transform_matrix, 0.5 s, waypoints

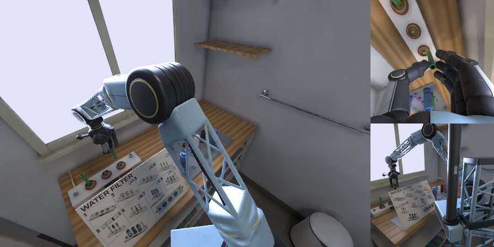R 591 567 1021, 13 3 -99, 97 22 13, 13, tips 0 -19 176, 30 16 178, 0 18 179, -30 16 178. Base. Camera 25 195 1637, 76 -8 -64, -10 -99 0
matrix: -0.222 0.966 0.132 0.591 0.975 0.220 0.029 0.567 -0.001 0.135 -0.991 1.021; gripper: 0.013; thumb: 0.000 -0.019 0.176; index: 0.030 0.016 0.178; middle: 0.000 0.018 0.179; ring: -0.030 0.016 0.178
base: 0.000 0.000 0.000

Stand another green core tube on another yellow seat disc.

matrix: -0.260 0.956 0.132 0.525 0.966 0.256 0.045 0.614 0.009 0.140 -0.990 1.011; gripper: 0.000; thumb: 0.000 -0.016 0.175; middle: 0.000 0.014 0.178; ring: -0.030 0.015 0.178
